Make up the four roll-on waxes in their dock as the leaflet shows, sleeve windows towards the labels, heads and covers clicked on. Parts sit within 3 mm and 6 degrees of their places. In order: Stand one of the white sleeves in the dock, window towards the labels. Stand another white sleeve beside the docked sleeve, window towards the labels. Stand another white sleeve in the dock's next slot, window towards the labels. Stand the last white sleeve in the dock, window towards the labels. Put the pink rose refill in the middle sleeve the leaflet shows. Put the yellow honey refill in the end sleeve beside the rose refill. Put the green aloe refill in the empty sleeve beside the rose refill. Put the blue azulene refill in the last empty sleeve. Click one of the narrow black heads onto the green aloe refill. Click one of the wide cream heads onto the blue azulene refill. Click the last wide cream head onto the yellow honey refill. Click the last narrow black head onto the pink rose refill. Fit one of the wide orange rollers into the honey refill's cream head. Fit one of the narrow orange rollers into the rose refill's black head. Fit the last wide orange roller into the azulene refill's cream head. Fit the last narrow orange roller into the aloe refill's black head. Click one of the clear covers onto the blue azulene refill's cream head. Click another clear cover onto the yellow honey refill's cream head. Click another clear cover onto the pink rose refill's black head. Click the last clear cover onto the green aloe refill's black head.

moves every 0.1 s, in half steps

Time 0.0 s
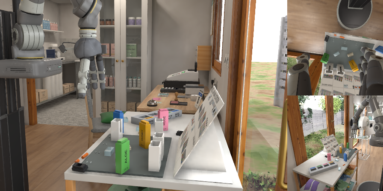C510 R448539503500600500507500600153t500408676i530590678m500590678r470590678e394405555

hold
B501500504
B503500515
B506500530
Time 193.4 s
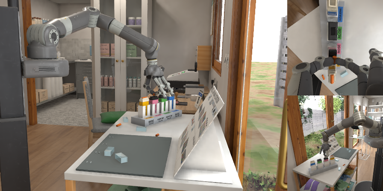C510 R514571659512599502571493430005t500483658i530608670m500511660r470602673e419460677

R493494502521498484500
R494496500516498487500i500500499
Ri500498501
R500500500504500498500i500496502
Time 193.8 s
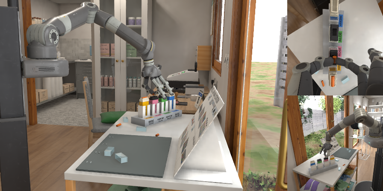C510 R513570659519597512571494430005t500484658i530605671m500511660r470600674e417454675

hold
R500500500
hold
R497500500
R497502500
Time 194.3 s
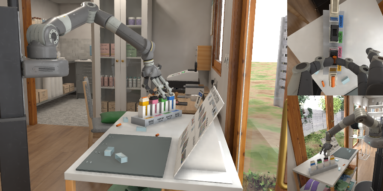C510 R513570660519597512571495430005t500484658i530601673m500511660r470600674e417454675

R497506500
R498510499
R498508499
R498506499
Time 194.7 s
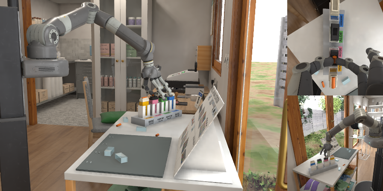C510 R513572660519597512571495430005t500484658i530601673m500511660r470600674e418455675

R497504497497500503500
R498502499491500508500
R503502503483500517500
R505502504478500523500
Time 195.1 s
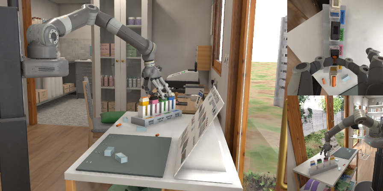C510 R512573659513599506572495431005t500484658i530601673m500511660r470600674e419458676

R504502501484500515500
R501500498493500505500
hold
hold
